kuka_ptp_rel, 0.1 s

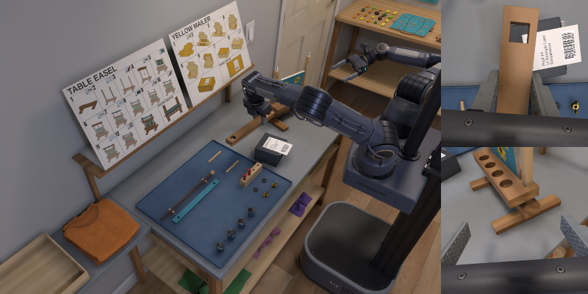R joints -77 -74 -91 107 -35 49 -72, 424 -347 186, 57 70 -43, 77 -63 0, 110. L joints 32 43 42 81 -33 70 -81, 530 239 206, -3 -28 -96, -99 11 0, 36. Torso joints 553. Base. Camera -60 1274 1159, 44 -58 -69, -79 -61 0

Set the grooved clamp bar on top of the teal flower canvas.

R: PTP_REL {A1 0.06, A2 -0.06, A3 0.03, A4 -0.08, A5 0.04, A6 0.11, A7 -0.09}
L: PTP_REL {A1 -0.06, A2 -0.06, A3 0.00, A4 0.10, A5 -0.01, A6 -0.04, A7 0.10}
L: GRIP(0.0)
SET_base({forward -0.9, left -18.1, turn_left -0.02})
